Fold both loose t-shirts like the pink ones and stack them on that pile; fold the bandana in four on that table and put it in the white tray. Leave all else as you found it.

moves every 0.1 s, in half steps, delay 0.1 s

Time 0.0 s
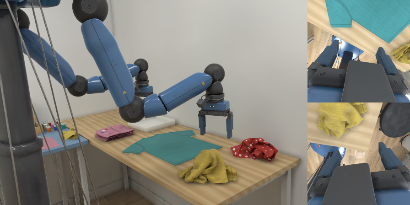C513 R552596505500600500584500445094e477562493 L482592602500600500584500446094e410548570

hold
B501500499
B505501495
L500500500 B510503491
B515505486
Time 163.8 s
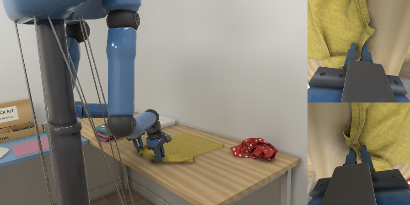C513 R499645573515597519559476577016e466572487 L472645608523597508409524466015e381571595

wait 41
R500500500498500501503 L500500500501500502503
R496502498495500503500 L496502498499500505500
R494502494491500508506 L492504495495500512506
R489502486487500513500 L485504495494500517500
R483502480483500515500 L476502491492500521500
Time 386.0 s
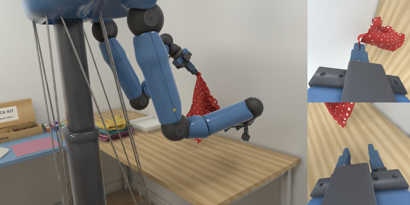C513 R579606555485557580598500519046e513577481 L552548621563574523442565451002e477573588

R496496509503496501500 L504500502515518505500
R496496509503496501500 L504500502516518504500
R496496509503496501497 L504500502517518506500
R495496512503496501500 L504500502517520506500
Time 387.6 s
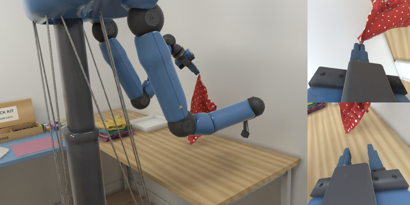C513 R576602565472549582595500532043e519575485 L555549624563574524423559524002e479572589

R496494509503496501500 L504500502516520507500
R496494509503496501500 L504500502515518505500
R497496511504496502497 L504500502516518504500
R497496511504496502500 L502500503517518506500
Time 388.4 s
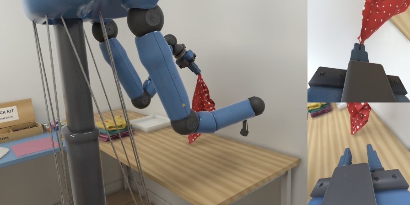C513 R574600569466545583593500538040e521574487 L557549625563574523431541559002e479572589

R498496508503496501500 L503500501514514504500
R499496505 L501500502509512504500
R499498503500498500500 L501500502505508501500
R498500501 L500500500503504501500
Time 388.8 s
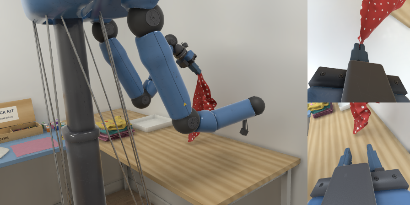C513 R574600571464544583592500540040e523574488 L558549625563574523436533569002e480571589

hold
hold
hold
hold
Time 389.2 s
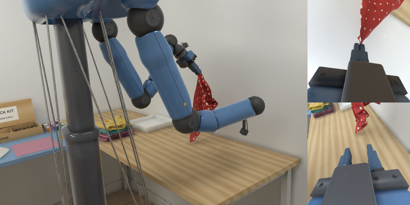C513 R574600571464544582592500540040e523574488 L558550625564574523437533570002e480571590

hold
hold
hold
hold
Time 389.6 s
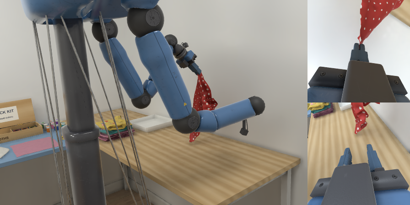C513 R574600571464544582592500540040e523574488 L558550625564574523437533570002e480571590

hold
hold
hold
hold
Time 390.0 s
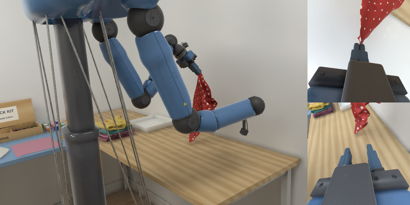C513 R574600571464544582592500540040e523574488 L558550625564574523437533570002e480571590

hold
hold
R500498504504498495500
R501498509507496489500
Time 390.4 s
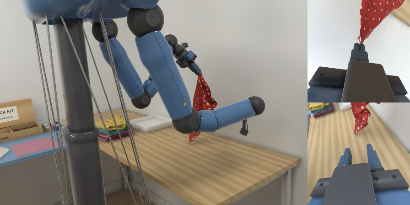C513 R574600571464544582591500540040e523574488 L558550625564574523437533570002e480571590

R499498514509492481500
R500496519512490477500
R501496521514490476500
R501496521513490474500
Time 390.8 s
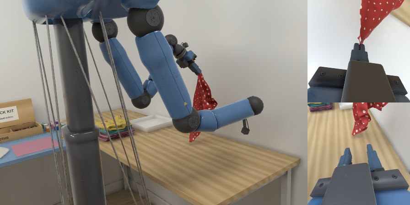C513 R574599575465542584587483545040e523573489 L558550625564574523437533570002e480571590

R501496521513490474500
R500496519514490476500
R500496519514490476500
R501496521513490474500
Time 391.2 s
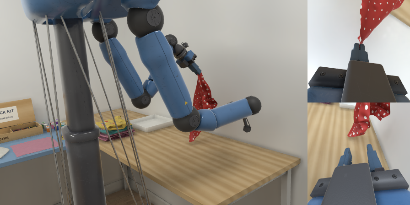C513 R574599579466540585578462549040e523573491 L558550625564574523437533570002e480571590

R501496521513490474500
R500496519514490476500
R500496519514490476500
R500496519513490474500
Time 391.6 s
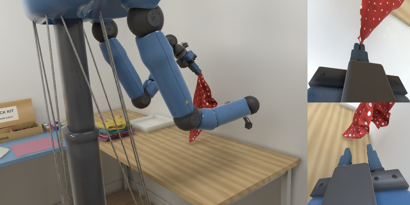C513 R574598584467538586565443550040e524572492 L558550625564574523437533570002e480571590

R500496519513490474500
R500496519514490476500
R501496521512490477500
R501496521512490477503
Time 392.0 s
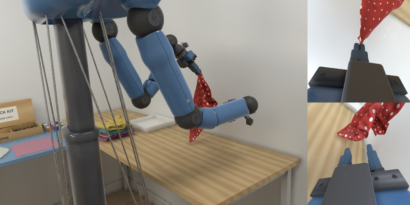C513 R574597588467536587548427548040e525572494 L558550625564574523437533570002e480571590

R500498519514490476500
R500496519513490474500
R500496519513490474500
R500496519514490476500
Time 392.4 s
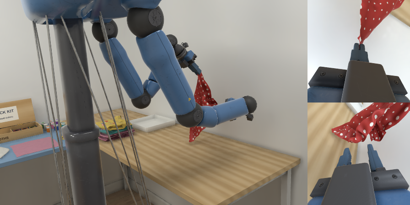C513 R574596593467534588529415543043e527571496 L558550625564574523437533570002e480571590

R499496517513492478500
R499496514509494481500
R500498512507494484500
R500498507506496490500
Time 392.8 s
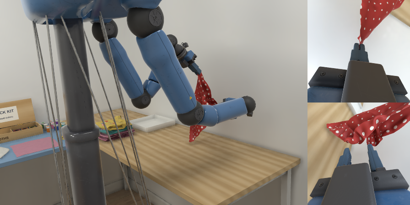C513 R574596596467531589512408537043e528570498 L558550625564574523437533570002e480571590

hold
hold
hold
R500504504500500500503
R500510512500500500510
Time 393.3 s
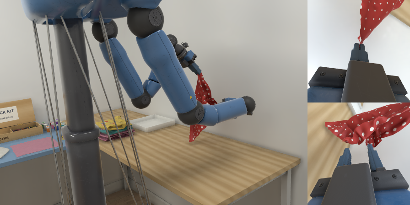C513 R574596597467531589509407535043e528569499 L558550625564574523437533570002e480571590

R501514518
R502516522500500500515
R498514524
R495514524500500500503
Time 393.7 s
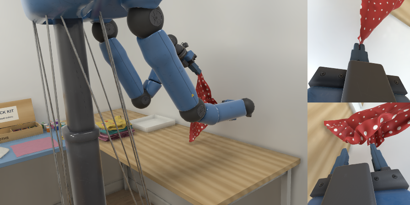C513 R574599601466531589509407535058e530568501 L558550625564574523437533570002e480571590

R493512523
R493510523
R491510524
R487508526
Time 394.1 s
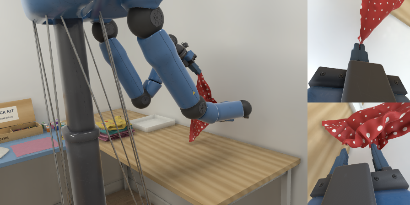C513 R573602606466531589509407535058e532566505 L558550625564574523437533570002e480571590

R488506523
R489504521
R490504515
R493500509
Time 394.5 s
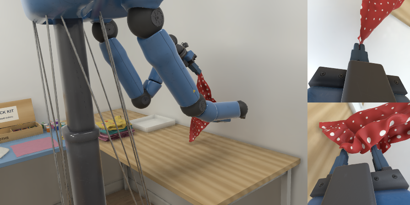C513 R570603612466531589509407535058e532564508 L558550625564574523437533570002e480571590

R496500505
hold
hold
hold
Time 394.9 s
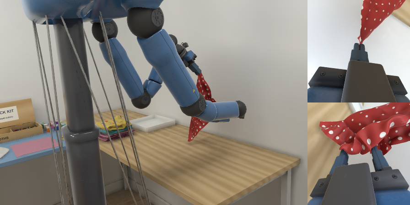C513 R569604612466531589509407535058e532564509 L558550625564574523437533570002e480571590

hold
hold
hold
hold
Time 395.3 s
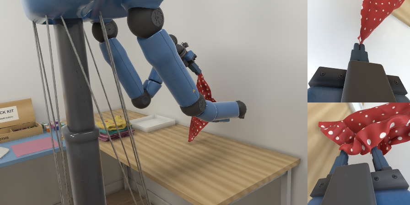C513 R569604612466531589509407535058e532564509 L558550625564574523437533570002e480571590

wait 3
R498498501500500500492
hold
R497500499
hold
hold
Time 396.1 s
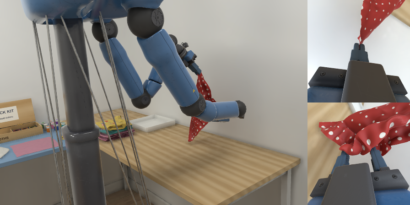C513 R569604613466531589509407535050e532564508 L558550625564574523437533570002e480571590

R500500500500500500490
hold
hold
R498498501500500500490
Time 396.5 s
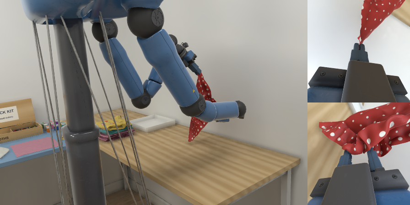C513 R569604613466531589509407535040e532564509 L558550625564574523437533570002e480571590

hold
hold
hold
hold
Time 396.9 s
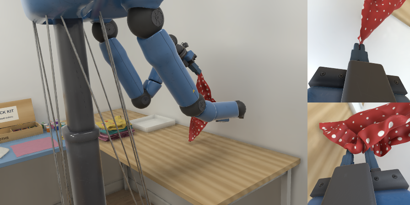C513 R569604613466531589509407535030e531564509 L558550625564574523437533570002e480571590

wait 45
R498500501500500500490
hold
hold
hold
R499500498500500500497
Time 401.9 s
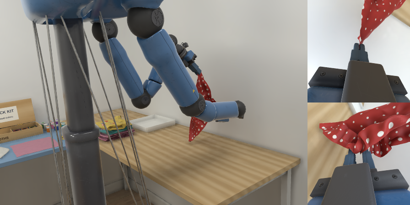C513 R569604613466531589509407535020e531564509 L558550625564574523437533570002e480571590

R499500498500500500490
hold
hold
hold
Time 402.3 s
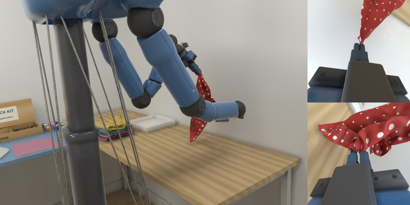C513 R569604613466531589509407535010e531564508 L558550625564574523437533570002e480571590

R498498501
hold
hold
R500500500
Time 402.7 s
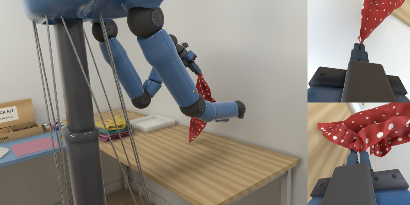C513 R568604613466531589509407535010e531564509 L558550625564574523437533570002e480571590

hold
hold
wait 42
R500500500500500500495
R500500500500500500495
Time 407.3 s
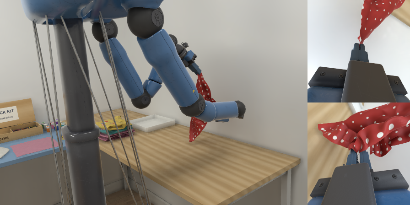C513 R568604613466531589509407535010e531564509 L558550625564574523437533570002e480571590

R500498500500500500495
hold
hold
hold
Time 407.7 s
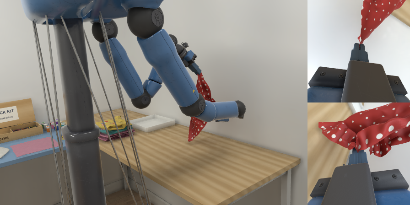C513 R569604613466531589509407535003e531564509 L558550625564574523437533570002e480571590

hold
hold
hold
hold
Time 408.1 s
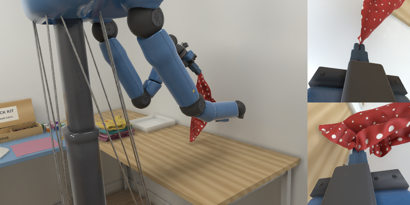C513 R569604613466531589509407535003e531564509 L558550625564574523437533570002e480571590

hold
hold
hold
hold
hold
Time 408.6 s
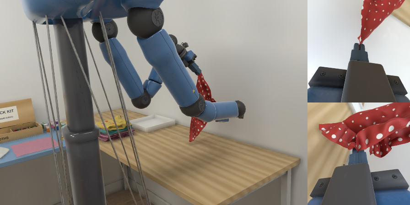C513 R569604613466531589509407535003e531564509 L558550625564574523437533570002e480571590

hold
hold
hold
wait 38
R503498494496504500500 L498500504497494499500
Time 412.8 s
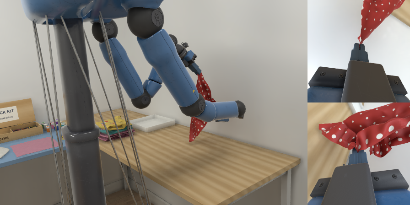C513 R569604613466531589509407535003e531564509 L558550625564574523437533570002e480571590

R508494486493512500500 L497498506494488497500
R514488476490518499500 L493498509490484494500
R518482471487522501500 L489498509487480494500
R521478469486526499500 L488498512485476495500
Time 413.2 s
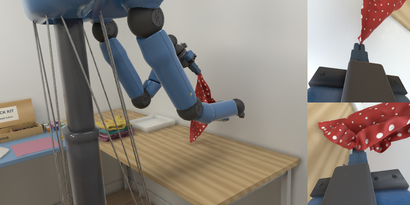C513 R570602610473535590512409539003e527568504 L557550627563573525432537563002e479572590

R521476469486526499500 L491498512485476495500
R519476470487526501500 L491500512485476495500
R519474470487526501500 L491502512485476495500
R521472469486524499500 L491506512487476494500
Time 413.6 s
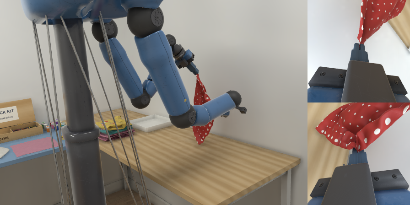C513 R575597603491545589521414546003e520572498 L555549629562574528424547545002e479572590

R521468469484524500500 L489510513487476494500
R519466470485526502500 L489512513485476495500
R518466471487526501500 L493514511485476495500
R517464474486526499500 L493516509485476495500
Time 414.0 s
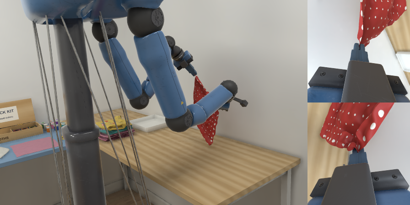C513 R580590596508555583530419551003e517574495 L553552632560574531420554525002e477572590

R518464475486526499500 L494516506485476495500
R516464476486524499500 L496516505485476495500
R515462477484524500500 L498516504485476495500
R515460477485526502500 L498518504485476495500
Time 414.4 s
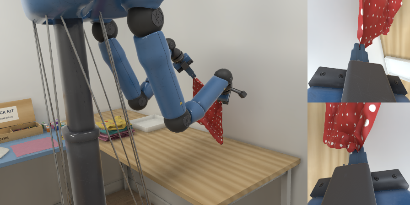C513 R584583590524564573540425552003e516574496 L551555634557575533419559504002e475573589

R513460478487526501500 L498518504487476494500
R512462481486526499500 L499516503487476494500
R511464484484526500500 L500514500484476493500
R510464485484526500500 L501514497484476493500
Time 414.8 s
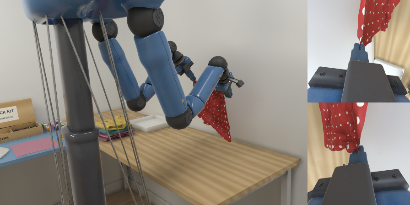C513 R587574585537571560551431551003e518573500 L551559635554577535424562482002e474574587

R508464486486524499500 L502514496485476495500
R507468489487522501500 L504512495488478495500
R506474490489520502500 L503508494488482495500
R505482492491514501500 L502506496491486496500
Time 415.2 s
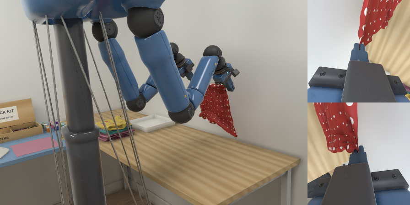C513 R589566582546577544560437548003e521569507 L552562634551578536432562462002e473574586

R501488495493510500500 L502504496495490499500
R501492497 L501502497497496499500
hold
hold
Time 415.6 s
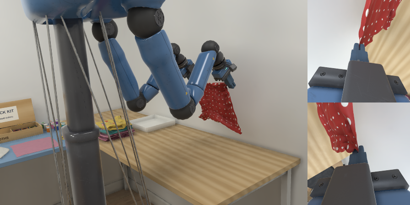C513 R589563581550579536564439546003e522567511 L552563633550579536436561454002e474574586

hold
hold
hold
hold
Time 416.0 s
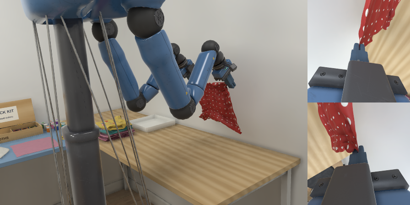C513 R589563581550579536564439546003e522567511 L552563633550579536436561454002e474574586

hold
hold
R501500497 L497498502
R503500494 L496498505
R505500492 L497500506
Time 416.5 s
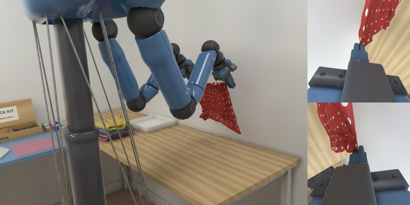C513 R589563581549579536564439546003e522567511 L552563633550579536436561454002e474574586

R505500492 L497500506
R503500494 L494500506
R504498495 L494500506
R502498496
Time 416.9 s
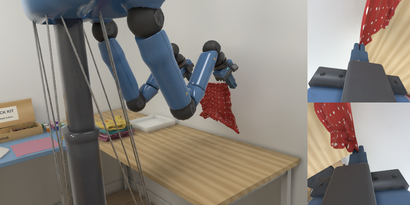C513 R590563580550579536564439546003e522567510 L551563635550579536436561454002e473574586

L498498501
hold
hold
L500500500
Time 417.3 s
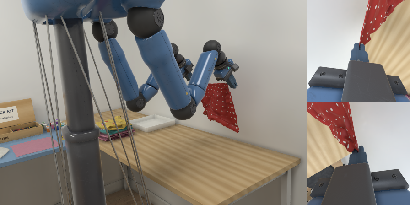C513 R591563579550579536564439546003e523567510 L551563635550579536436561454002e473574587

hold
hold
R508510509 L510510506
R517522518498500501500 L521520511499500503500
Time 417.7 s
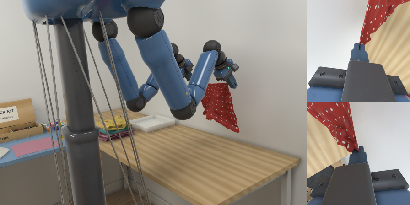C513 R591563579550579536564439546003e523567510 L551563635550579536436561454002e473574587

R523534523496500505500 L529532513498500504500
R523542523496500505500 L530542515496500505500
R513548513497500506500 L518548508494500506500
R501548502495500508500 L502548499494500506500
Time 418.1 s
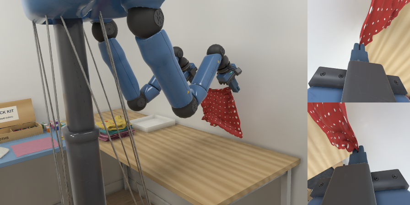C513 R595570584548581534566442548003e525566512 L556570638547581534434559453002e475574587

R488550491495500508500 L487550489495500508500
R475552482495500508500 L476552484493500509500
R471552478493500509500 L471554478493500509500
R469550479493500509500 L468552477493500509500
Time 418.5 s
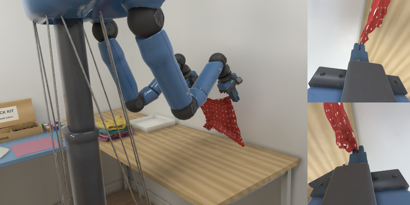C513 R593582583543585531569448550003e523568509 L555582637543585530431552450002e471575585

R469552479495500508500 L468550477495500508500
R469550479495500508500 L469548479495500508500
R468546477495500508500 L469546479495500508500
R468544477496500505500 L468544477494500506500
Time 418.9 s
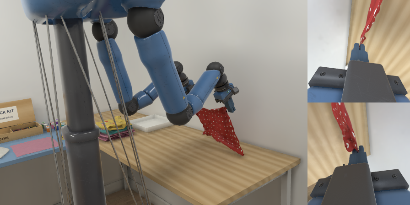C513 R586593578537589527572454552003e518571504 L548593632538589527428546448002e463577581

R467544475496500505500 L467544475496500505500
R464542475496500505500 L464542475497500506500
R464542475497500506500 L463542473497500506500
R464542475497500506500 L464542475496500505500
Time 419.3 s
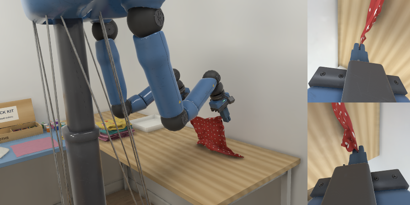C513 R579603572534591524574458553003e512574498 L540603626533591524426541447002e455579576

R464542475496500505500 L464542475496500505500
R464542475496500505500 L464542475497500506500
R464542475496500505500 L464542475495500508500
R466540474496500505500 L464542475494500506500
